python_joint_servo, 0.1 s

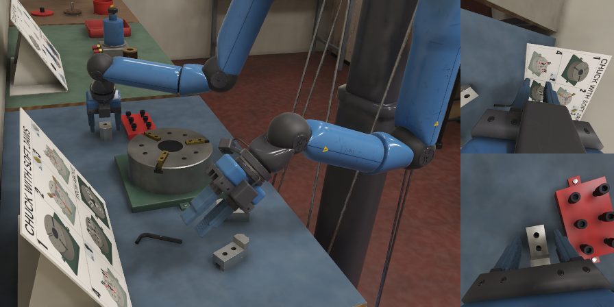R joints 45 11 84 -19 -88 -110, 348 -586 29, -15 -31 -94, -90 43 1, 64. L joints -15 -8 120 0 -62 84, 528 97 169, 74 -20 -65, 59 -27 76, 30. Torso joints 783. Base. Camera 947 626 685, -59 -64 -49, -76 65 6
right.servo_j([0.786, 0.195, 1.463, -0.330, -1.541, -1.927])
right.gripper.move(0.064)
left.servo_j([-0.258, -0.147, 2.089, 0.001, -1.073, 1.462])
left.gripper.move(0.030)
torso.move(0.783)
base.move(0.000, 0.000, 0.000)

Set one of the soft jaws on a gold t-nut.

right.servo_j([0.789, 0.199, 1.426, -0.330, -1.507, -1.919])
